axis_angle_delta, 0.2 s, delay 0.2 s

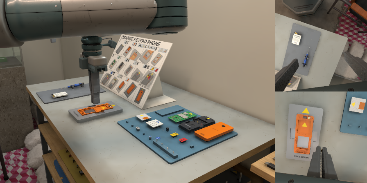R 454 -270 84, 0 -1 -100, -46 -89 1, 5. L 612 167 259, 0 0 -100, 0 100 0, 128. Base. Camera -183 -811 402, 82 47 -33, 50 -87 0

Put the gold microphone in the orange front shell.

right position: 0.6 8.2 -2.7; rotation: 0.98 -0.10 0.16 0.5; gripper: 0.1
left position: 0.0 0.1 0.0; rotation: -0.82 -0.57 0.02 0.1
